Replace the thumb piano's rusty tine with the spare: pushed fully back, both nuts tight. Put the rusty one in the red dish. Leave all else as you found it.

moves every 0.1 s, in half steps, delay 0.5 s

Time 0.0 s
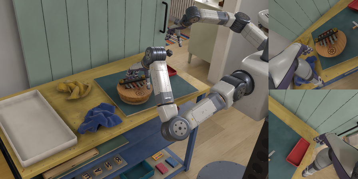C534 R563673639500600500439500580096t515488623i521606624m504606625r487607622l472604602e657641644 L512681536500600500561500420096t515512623i521394624m504394625r487393622l472396602e546689460

hold
B500503501
B500509505
B500518510
B500528514
B500537518
B501545522
B502551526
B502557529
B504561532
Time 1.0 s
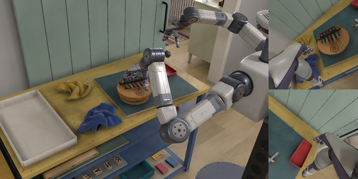C534 R555673633500600500437500578096t515488623i521606624m504606625r487607622l472604602e648641639 L507681528500600500563500422096t515512623i521394624m504394625r487393622l472396602e542689452

B507565533
B508567535
B509567535
B511566535
B513564534
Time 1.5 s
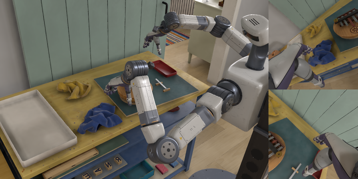C534 R518673599500600500429500570096t515488623i521606624m504606625r487607622l472604602e614641619 L482681490500600500571500430096t515512623i521394624m504394625r487393622l472396602e528689423

B514560533
B515556531
B515551528
B513544525
B512537521
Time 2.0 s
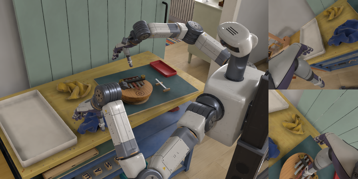C534 R481673563500600500421500561096t515488623i521606624m504606625r487607622l472604602e570641592 L458681450500600500579500439096t515512623i521394624m504394625r487393622l472396602e511689386

B511530517
B508522513
B506515509
hold
hold
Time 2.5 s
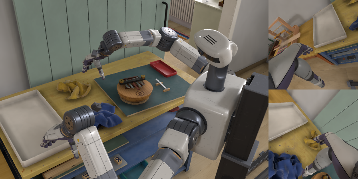C534 R451673533500600500415500553096t515488623i521606624m504606625r487607622l472604602e537641570 L440681418500600500585500447096t515512623i521394624m504394625r487393622l472396602e500689359

hold
hold
hold
hold
hold
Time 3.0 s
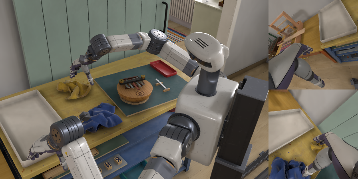C534 R443673524500600500414500550096t515488623i521606624m504606625r487607622l472604602e529641564 L436682410500600500586500450096t515512623i521394624m504394625r487393622l472396602e497689352

hold
hold
hold
Ri501500500m501500500r500484501l500495502
Ri502500500r500456492l502471507
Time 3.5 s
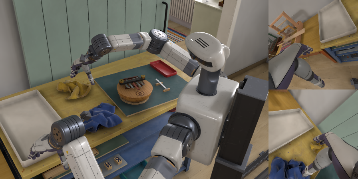C534 R444673525500600500414500550096t515488623i521606624m504606625r487607622l472604602e529641564 L436681410500600500586500450096t515512623i521394624m504394625r487393622l472396602e497689353

Rm502500500r502437465l506442492
Ri502500500r503451448l507441464
Rr503477456l505465455
Rr501496478l501492466
Rl500500485
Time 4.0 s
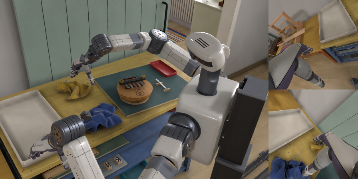C534 R444673525500600500414500550096t515488623i522605624m505606625r487589622l472596606e529641564 L436681410500600500586500450096t515512623i521394624m504394625r487393622l472396602e497689353

Rr500500496l500500494
Le495506504
Rr500500498 Le488514512
Rr500500499 Le486520515
Le484522519
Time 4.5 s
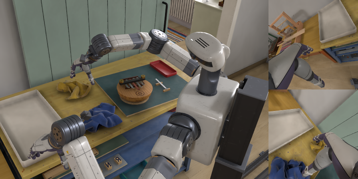C534 R444673525500600500414500550096t515488623i524605624m506606625r490540569l478539562e529641564 L436681410500600500586500450096t515512623i521394624m504394625r487393622l472396602e497689353

Le483524520
R502502501500502500500t500506501i500491501m500493500 L501500503t500494501i500506501m500507500r500507500l500505503e485520517
R507504509500510500500t500512501i500485501m500488500 L508502514502504501500t500489501i500512501m500512500r500512500l500509505e497506505
R513504517500520500500t500512501i500486501m500488500 L515504530502508504500t500489501i500514501m500512500r500512500e512492488
R525508529500538500500t500513500i500489500m500488500 L526508555503514507500t500487500i500512500m500512500r500512500l501510504e513488487
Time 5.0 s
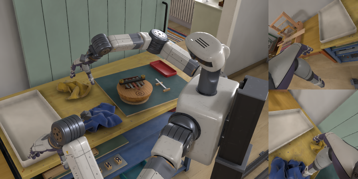C534 R444673525500600500414500550096t515488623i524605624m506606625r490540566l478539560e529641564 L436681410500600500586500450096t515512623i521394624m504394625r487393622l472396602e494693356

R535514539500552500500t500512500i500489500m500488500 L537510578505518508500t500488500i500511500m500512500r500512500l501510503
R540518547500562500500t500513500i500489500m500488500 L544512594508522510500t500488500i500511500m500512500r500512500l501509502
R543520553500570500500t500513500i500489500m500488500e511472497 L547516605510526511500t500487500i500511500m500512500r500512500l500514501
R544520554501574498500t500511500i500490500m500488500e517454491 L549518609510528511500t500489500i500511500m500512500r500512500l500512500e485490505
R545516553501572498500t500509500i500495500m500493500e517450487 L551516607511526509500t500490500i500511500m500512500r500512500l500511500e483478506
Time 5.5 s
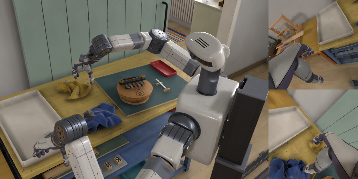C534 R447674528500600500423500564075t515501624i524589626m506593625r490540566l478539560e530640565 L439682417497600502583503445076t515500624i521409626m504407625r488407622l472405607e494694356

R540516547500564500500t500502500i500496500m500495500e515458486 L545512597511524509500t500491500i500506500m500505500r500505500l500504500e485464502
R536516545500558500500t500502500m500497500e514462485 L539512591509522508500t500498500i500505500m500505500r500504500l500504500e484446495
R534514541501554498500t500502499i500496499m500497499e509470485 L535512581510520506500t500497500i500502500m500502500r500502500e477460507
R531512537501552498500t501512497i499493498m500493498r500501498l501500498e507476488 L532510575511518504500t500498499i500503499e462506533
R531512535500548500500t500503500i500498500m500498500r500501500l501500500e504490498 L530510574511518504500t501489498i500506499m500503499
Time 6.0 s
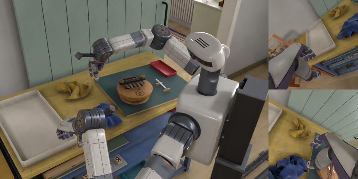C534 R458679542500600500476500597041t515519624i524574626m506575625r490540566l478539560e533633565 L452686444490599511568515428040t515482624i521426626m504426625r488426622l473424609e491690357

R532516540500554500500t501509499i499496500m500496500r500501498l501501498e504504509 L533512585510520506500t500499500i500499500m500501500
R539518549498562499500t499495502i500504501m500503501r500500501l500500501e502512515 L541514599510524506500i500498501
R543520553498568499500e507502511 L545514608512526507500m500499500
R546520555500572500500e510502515 L546516611513526505500i500499500m500499500
R546518555500572500500 L547516609513526505500
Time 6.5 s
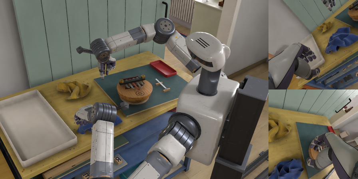C534 R469683554499600500531500595027t516526623i523568625m506569624r490541565l479539559e536626562 L463690469487597522550526418025t516472623i521434625m504431625r488430622l473428609e483687363

R546520555500572500500 L547516609514526504500
R542524551499566497500e514518531 L546516611514528504500
R534530541501554498500e512516526 L546516611514526504500
R523534528500538500500 L546516611515526502500
R514538515500522500500 L544516610515526502500
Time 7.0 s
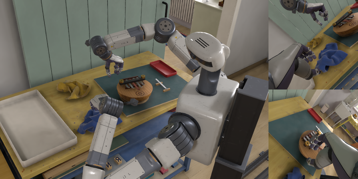C534 R479688567499600500578500562034t515522625i523571625m506571625r490540566l479539559e538628567 L474693495488593534530536412030t515476624i521431625m504431625r488430622l473428609e470705391

R508534507500510500500 L541518611515526502500
R501524503 L541518608516526500500
R500514500 L535522593514522499500
L529530576510518499500
L519538551507512500500
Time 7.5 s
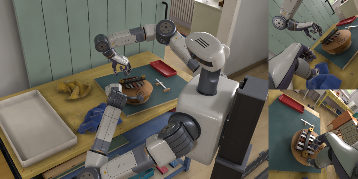C534 R487696576500600500597500523034t515522625i523571625m506571625r490540566l479539560e541633574 L487698526496588548507548412030t515476624i521431625m504431625r488430622l473428609e469715418

L507540527505506499500
L501536510
L499526502
L500516500
hold
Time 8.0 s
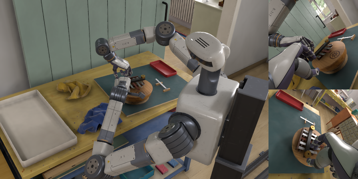C534 R488700577500600500598500521034t515522625i523571625m506571625r490540566l479539560e541634575 L496704549506583556490556418030t515476624i521431625m504431625r488430622l473428609e474721434

hold
hold
R500506500 L498506499
R499512502 L500514500
R499518502 L499522502
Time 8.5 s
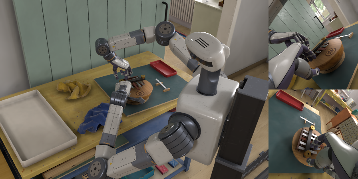C534 R488700576500600500598500521034t515522625i523571625m506571625r490540566l479539560e541634575 L497711551507582557490557419030t515476624i521431625m504431625r488430622l473428609e476724433

R499520502t500507500i500495500m500495500 L499526502
R500518500m500490500 L500524500
R500514500t500507500i500495500m500495500 L500518500
Rt500505500i500495500m500495500 L500512500
R500504500t500500499i500495500 L500514500
Rt501516495i499493498m500493497r500500499l500500499 L499514502
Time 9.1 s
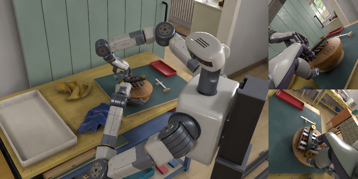C534 R487703577500600500598500522033t515523625i523571625m506571625r490540566l479539560e540636576 L497715551507582557490557419030t515476624i521431625m504431625r488430622l473428609e477726431

Rt503531487i498487495m500487494r500500497l500500497 Lm500502501
Rt504535485i498485494m499485493l501500497 Li500501500m500503501
R499502502500494500500t503532486i498486495m499487494r500500497
R499502502500456500500t503531487i498485495m499486494r500500497l501501497 Lm500504501
R499502502500416500500t503529488i498486495m500487495e522470502
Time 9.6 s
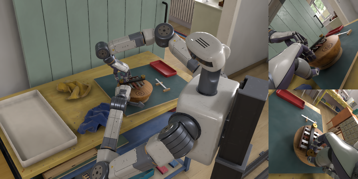C534 R488705577500600500598500521020t515528625i524564626m506563625r490540566l479539560e540637576 L497716551507581558490559420031t515476624i521430625m504429625r488430622l473428609e478727430

R501502503500396500500t502527489i498486495m501488495r500500497 Li500501500
R501502503500392500500t502524491i498488496m501490496r500500497l500500498 Lm500504500
R498502503500392500500t501522492i498489496m500491496l500500498 Lm500505500
R498502503500394500500t501520493i499490497m500492496r499501497l500500498e559476530 Lm500505499
R496502502500394500500t501518494i499491497m500492497l500501498
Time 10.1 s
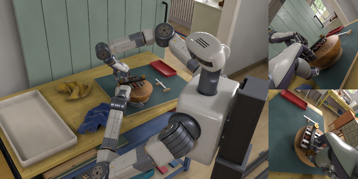C534 R487705576500600500591500542016t516532624i523564625m505561624r491540562l479540555e542634576 L496716551507581559490559420031t515476624i521430626m504429625r488430622l473428609e478727430

R497502501500400500500 Lm500505499
R497502501500438500500r500501499 Lm500506499
Rt502516495i499492498l500501499
Rt501514496m500493497r500501499
Rt502517495m500492497r500501499 L499514502
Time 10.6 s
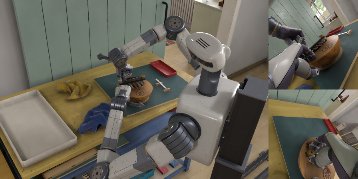C534 R488705577500600500513500599017t515531624i524564625m506562625r490541558l479540552e557627584 L497716551506581559490559420031t515476624i521431626m504429626r488430622l473428609e478727430

R499502502498500499500t502520494i498490497m499490496r500501499
Rt502518494i498491497m499491496 Lm500506500
Rt500507498i499497499m500497499 Li500500499
Rt500499500i500501500m501501500r500499500
Rt500497500i500503500m501503500
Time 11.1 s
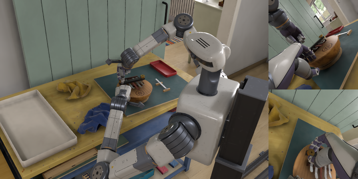C534 R488705577499600501475499597017t515531624i524564625m506562625r490542556l478542551e563628588 L497716551507581559490559420030t515476624i521431626m504430625r488430622l473428609e478727430

Rt500495500i500504500m500505500 Lm501507499
Li500500501
Rt500497500m500503500r500500501l500500501
Rt500498500m500502500r500498503l500499503
Rr500499505l501497504
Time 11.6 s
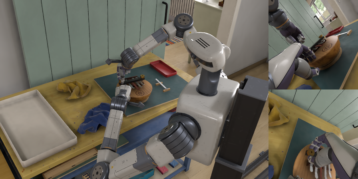C534 R488705576500600500475500597021t515530624i524566625m506564625r490542556l478542550e564628588 L497716551506581559490559420030t515476624i521431625m504430626r488430622l473428609e478727430

Rl500499504
R499500502r499502505l500499503
Rr500501504l500500502
R499498502
R499492502500502500500r500500502l501500502
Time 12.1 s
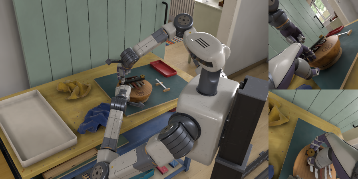C534 R488705576500600500475500597029t515525624i524569625m506569625r490540559l478540553e564628588 L497716551506581559490559420030t515476624i521431626m504430626r488430622l473428609e478727430

R502484504500508500500
R513478510500526500500r500499501 Lm500507498
R526476515500548500500t500497500i500503500m500503500r500499501l500500502e495480485
R539480521500572500500e490482482 Lm500508498
R550486525500592500500i500502500e487492487
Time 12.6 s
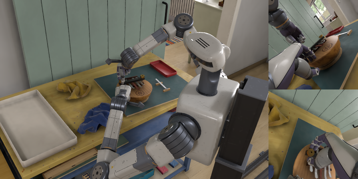C534 R488704577500600500476500597029t515525624i524569625m506569625r490541564l478539557e564628588 L497716551506581559490559420030t515476624i521431626m504430626r488430622l473428609e478727430

R554492527499600497500e487502495
R554496530499600497500e493506500
R555504528499600497500e500512507
R555510528500600500500e508516514
R554512527500598500500e518518520
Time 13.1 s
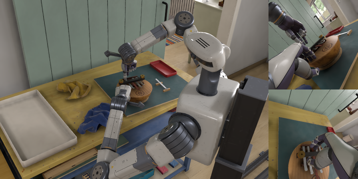C534 R496699581499600500527500596035t515522624i524572625m506572625r490540566l479539559e563624585 L497716551506581559490559420030t515476624i521431626m504430625r488430622l473428609e478727430

R552510526498594499500e525518524
R541510522499574497500
R526508515499548497500 Li500500499
R512504507500524500500
Lm501508499
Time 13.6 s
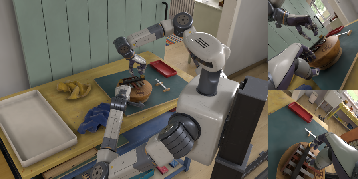C534 R511699588499600501594501535035t515522624i524572625m506572625r490540566l478539559e564627587 L497716551507581559490559420030t515476624i521431626m504430625r488430622l473428609e478727430

Li500500501
R497502501500500500500
hold
hold
R498510503
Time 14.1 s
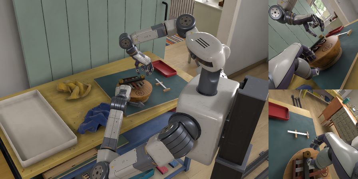C534 R518700591500600500600500495035t515522624i524572625m506572625r490540566l478539559e568630591 L497716551506581559490559420030t515476624i521431625m504430625r488430622l473428609e478727430

R497520505t500504500i500496500m500496500
R496524507t501504500i500498500m500499500 Lm500509499
R496522507t502520495i499490498m500491497r500500499l500500499
R496516502t500504500i500495500m500495500r500500501l501500500 Lm500509498
Rt500497501m500496501
Rt501503500i500499500m500500501r500500501
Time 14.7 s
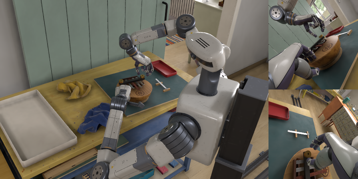C534 R518702591500600500600500495034t515523624i524571625m506571625r490540566l478539559e568631591 L496716551506581559490559420030t515476624i521431626m504430625r488430622l473428609e478727430

R501504503t503526490i498488496m499490495r500500498l500500498
Rt506544477i497479491m499481490r500500497 Lm500508498
R499502502498496499500t507546473i497476490m499479489l500500497
R499502502500460500500t507545473i496475489m499478489r500500497
R501500503500418500500t507543475i494476490r500500497l501501498e510482494
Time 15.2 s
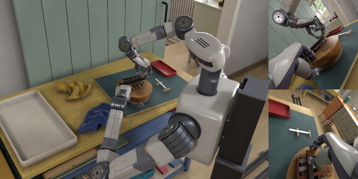C534 R517706592500600500600500495023t515528624i524565625m506565625r490540566l479539559e567632591 L497716551506581559490559420030t515476624i521431626m504431626r488430622l473428609e478727430

R501500503500396500500t507540478i493479492m498480491l501501498
R501502503500392500500t507536482i497481493m498483493r500500497l500501498
R499502502500392500500t504533485i501482494m499486494l500500498e547484507 Lm500509497
R499502502500394500500t500528488i499485495m502490496r500501497l500500498
R499502502500392500500t498524491i498488496m502491497r500501497l500500498e577526532
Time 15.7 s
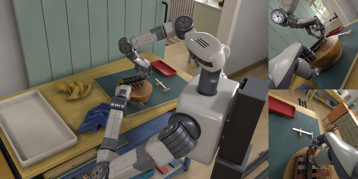C534 R517706592500600500597500525016t514533623i524563624m507564624r490540562l479540556e568631591 L497716551507581559490559420030t515476624i521431626m504430626r488430622l473428609e478727430

R498502503500398500500t497521492i498489496m501493497l500501498e589558546
R500502504502434501500t497519493m501493497r500501498 Li500500499
R499502502502474501500t499518494i498491497m500493497l500501499 Lm501509498
Rt499520493r499501499
Rt500523491i498489496m500491496r499501499
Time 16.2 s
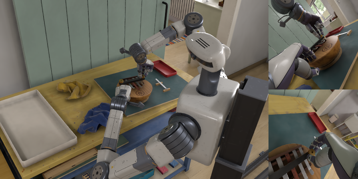C534 R517706591500600500531500595016t518532623i524563625m505563624r490541558l479540553e582630595 L497716551507581559490559420030t515476624i521431626m504430625r488430622l473428609e478727430

Rt501526490i498488496m500489496r499502499
Rt502528488i498486495m500487495
Rt501516495i499492498m500493498r500501500 Lm500510498
Rt500501500i500499500m500499500r500499500
Rt500498500i499502500m500502500
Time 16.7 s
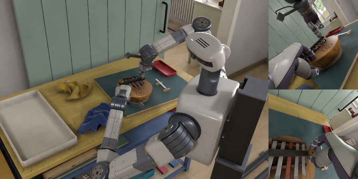C534 R517706591500600500501500600017t515532623i524563625m506564624r490542556l478542551e590635599 L497716551507581559490559420030t515476624i521431625m504430625r488430622l473428609e478727430

R498502503t500496500i499504500m500504500r500499500
hold
R499502502
Rm500500499
Rt500498500i500501500m500499500r500499502l500499501
Rm500501500r500497503l500500503
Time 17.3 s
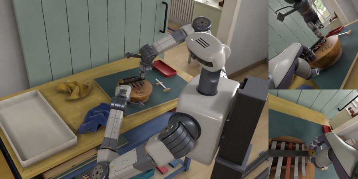C534 R517706592500600500501500600022t515529624i524565625m506566625r490542556l478542551e590635599 L497716551507581559490559420030t515476624i521431625m504430625r488430622l473428609e478727430

Ri500502500m500502501r500499506l500499503
R499500502t500498501l501498506
Rr500500503 Lm501510498
R497496501r500500502l500500503
R498488499500502500500r500500502l500500502
R497480493500512500500r500500502
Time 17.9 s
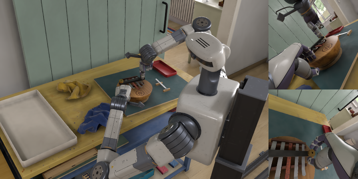C534 R517706592500600500501500600027t515526624i524568625m506568624r490540559l478541553e590635599 L497716551507581559490559420030t515476624i521431625m504430625r488430622l473428609e478727430

R495474481500530500500r500500502
R492476467498554499500t500505499i500496500m500496500r500500502l501500501
R489482452498576499500t500505499
R487494443501590498500t500505500m500496500e406478463
R486502441501596498500t501508498i500497499m500497499l500500499e410486463
